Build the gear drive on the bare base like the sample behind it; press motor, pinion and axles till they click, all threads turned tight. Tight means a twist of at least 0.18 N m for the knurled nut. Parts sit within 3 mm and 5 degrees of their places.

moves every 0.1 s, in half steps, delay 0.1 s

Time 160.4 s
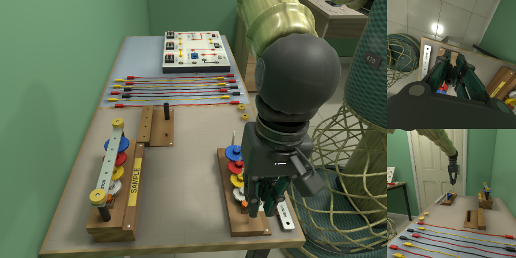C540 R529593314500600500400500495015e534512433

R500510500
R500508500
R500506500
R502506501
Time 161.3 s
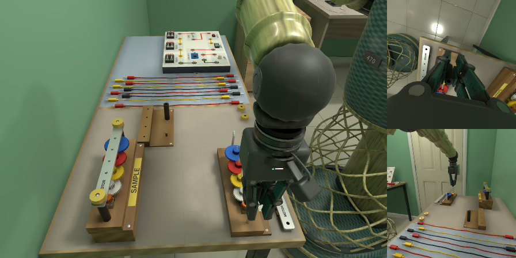C540 R529595314500600500400500495015e534513432

R500520500e496514499
R500530500e494520498
R500534500e494522498
R500550500
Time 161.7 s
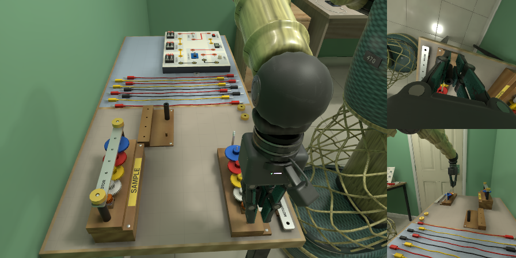C540 R529598314500600500400500495015e533516432

R500554500
R500538500
R502530501
R500526500
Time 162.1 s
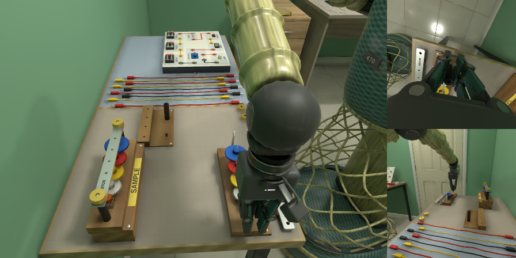C540 R529608314500600500400500495014e532520431

R500520500
R500512500
R500504500500500500511e497510500
hold
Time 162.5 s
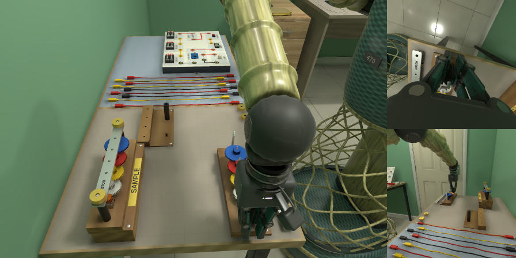C540 R529612314500600500400500495014e532522431

R500500500
hold
hold
hold
